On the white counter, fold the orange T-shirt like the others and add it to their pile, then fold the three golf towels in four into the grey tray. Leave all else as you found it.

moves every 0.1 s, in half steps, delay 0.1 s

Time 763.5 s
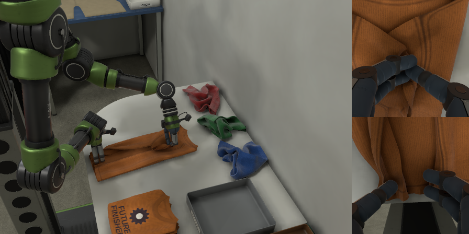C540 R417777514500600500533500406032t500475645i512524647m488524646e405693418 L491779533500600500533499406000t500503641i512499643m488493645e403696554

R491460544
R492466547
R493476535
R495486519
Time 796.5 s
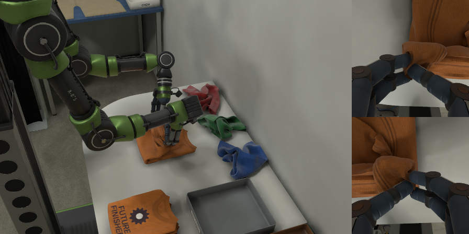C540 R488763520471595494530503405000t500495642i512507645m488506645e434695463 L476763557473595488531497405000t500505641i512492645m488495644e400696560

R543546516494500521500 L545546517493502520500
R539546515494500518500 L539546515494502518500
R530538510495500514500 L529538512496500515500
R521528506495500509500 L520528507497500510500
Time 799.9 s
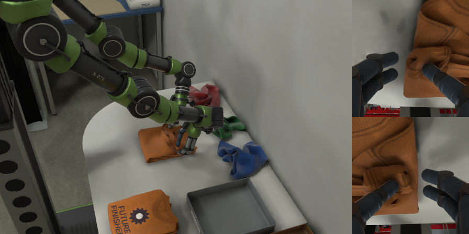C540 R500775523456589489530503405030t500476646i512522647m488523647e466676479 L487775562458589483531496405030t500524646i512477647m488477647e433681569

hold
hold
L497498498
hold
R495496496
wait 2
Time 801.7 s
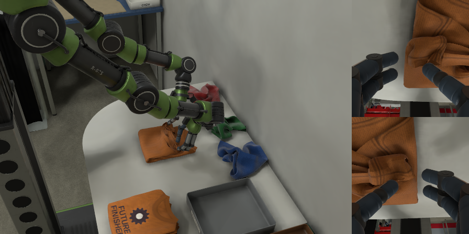C540 R500768523456589489530503405030t500476646i512523647m488523647e465671478 L487768562458589483531496405030t500524646i512477647m488477647e432675569

R497454498e518436509 L497456498e515440504
Re518454509 Le515460504
hold
hold
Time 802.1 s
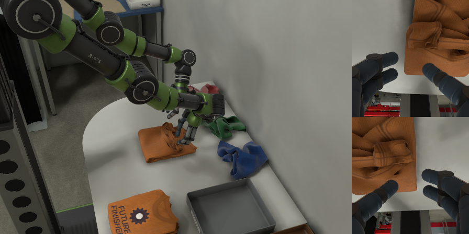C540 R500760523456589489530503405030t500476646i512523647m488523647e466662478 L487760561458589483531496405030t500524646i512477647m488477647e433666569

hold
R496496499
hold
hold
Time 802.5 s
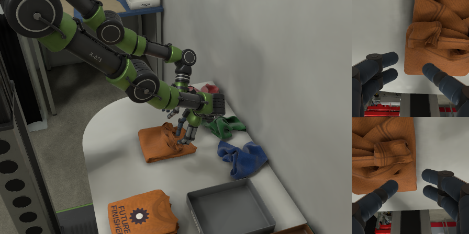C540 R500760523456589489530503405030t500476646i512523647m488523647e466661478 L487760561458589483531496405030t500524646i512477647m488477647e433666569

B500494500
B500481500
B500466500
L501496488 B500454500
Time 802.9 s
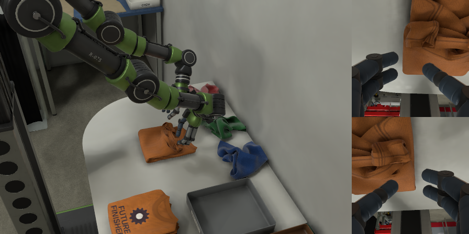C540 R500760521456589489530502405030t500476646i512523647m488523647e467661475 L487760559459589482531496405030t500524646i512477647m488477647e434666566

B500448500
B500448500
B500453500
B500463500
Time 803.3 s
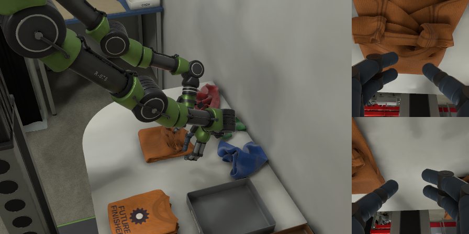C540 R507760499456589490530504405030t500476646i512523647m488523647e473662455 L495760537458589483531497405030t500524646i512477647m488477647e440666546

B500478500
hold
hold
hold
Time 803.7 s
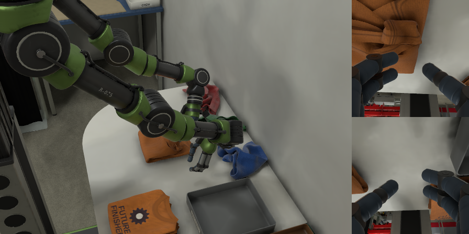C540 R511760488456589490529504405030t500476646i512523647m488523647e477661445 L498760526458589483531497405030t500524646i512477647m488477647e443666535

hold
hold
hold
hold
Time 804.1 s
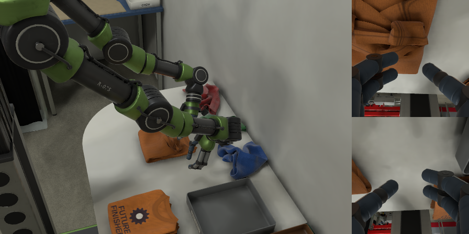C540 R510760491456589489530503405030t500476646i512523647m488523647e476662445 L497760529458589482531496405030t500524646i512477647m488477647e443666536

hold
hold
hold
hold
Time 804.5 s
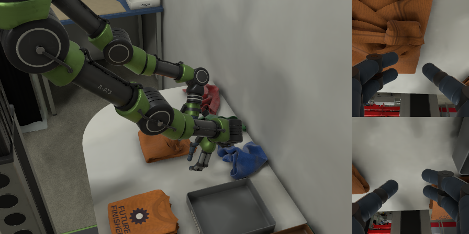C540 R510760489456589490530503405030t500476646i512523647m488523647e477662445 L498760528458589483531496405030t500524646i512477647m488477647e443666536

hold
hold
R495496494501498498500 L496498499501500498500t500501500m500499500
R491496488502494497500 L492498501502498497500t500504500i500497500m500497500
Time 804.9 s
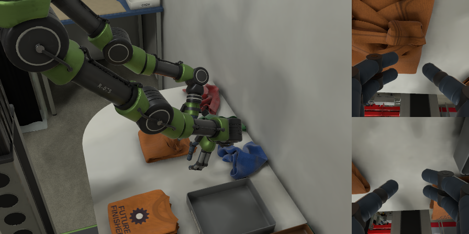C540 R510760490456589489530503405030t500476646i512523647m488523647e477662445 L497760528458589483531496405030t500524646i512477647m488477647e443666536

R483496479505488491500 L488500503502498494500
R478494470507484488500i500501500 L482500504503496492500t500503500i500497500m500497500
R470492460509478485500 L478502506506496489500t500504500i500495500m500495500
R467492452512474481500 L472502506507494488500i500496500m500496500
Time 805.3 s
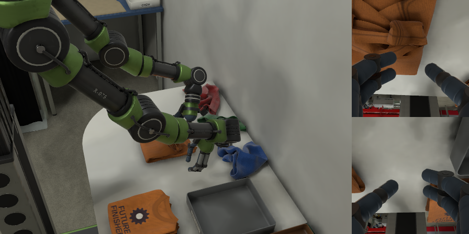C540 R509760487460591489535504406030t500476646i512523647m488523647e469668441 L496761529461591483532497405036t500528646i512474647m488474647e438669535

R465492448513472480500 L471502508508494486500t500506500i500494500m500494500
R464494445513470480500t500499500m500501500 L471502508508494486500t500503500i500497500m500497500
R466492446513470480500 L473502509508494486500t500507500i500493500m500493500
R465494448512470481500 L473504509508494486500t500503500i500497500m500497500
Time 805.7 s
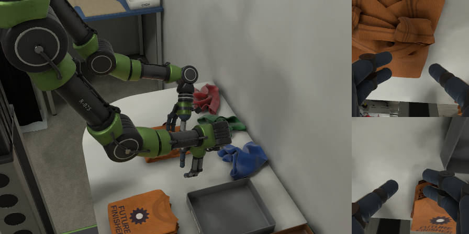C540 R503759479472596491549506413030t500476646i512523647m488523647e455677432 L492761530468594486535498406047t500533646i512469647m488469647e427675532

R465494448513470480500 L473504509508494486500t500508500i500492500m500492500
R463494446511470479500i500501500 L471504511508494486500t500503500i500497500m500497500
R464494445511470479500 L471504511509494485500t500508500i500491500m500492500
R464492445511470479500 L473502509509494485500t500503500i500496500m500496500
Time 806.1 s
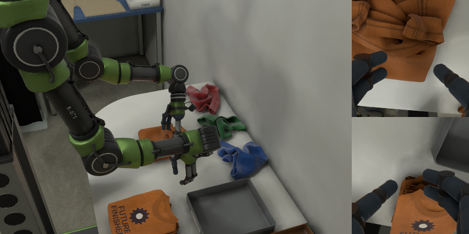C540 R498758471486599494564505423032t500475646i512524647m488524647e442681425 L488762532476597489538499408060t500539646i512462647m488462647e417679530

R464494445513470480500 L471504508508494486500t500509500i500491500m500491500
R464494445513470480500t500499500m500501500 L473504509507494485500t500504500i500496500m500496500
R466494446513470480500 L471504508507494485500t500509500i500492500m500491500
R465494448511470479500 L473504509508494486500t500504500i500496500m500496500
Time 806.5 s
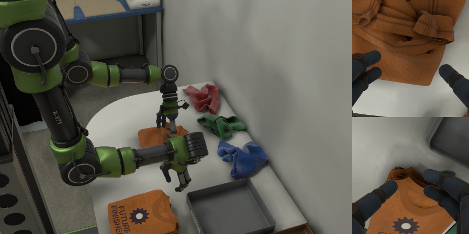C540 R493757462498600500577501436032t500475646i512524647m488524647e429683419 L484763534485599493541500409074t500546646i512455647m488455647e407682527

R465494448511470479500 L473504509508494486500t500508500i500492500m500492500
R465494448510470480500i500501500 L473504509508496486500t500505499i500495499
R467496452511472483500 L474502508508496486500t500507499i500493499m500493499
R472496458509476485500 L477502507507496488500t500505500
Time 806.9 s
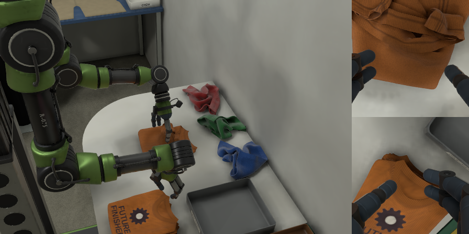C540 R487756453510599508586495450033t500474646i512525647m488525647e416683414 L480764535493600497544500410089t500554646i512448647m488448647e398683525

R479496469507482488500 L484502505505496491500i500496500m500496500
R484498478505488491500 L489502504
R493498487 L493500502502498497500
Li500499500
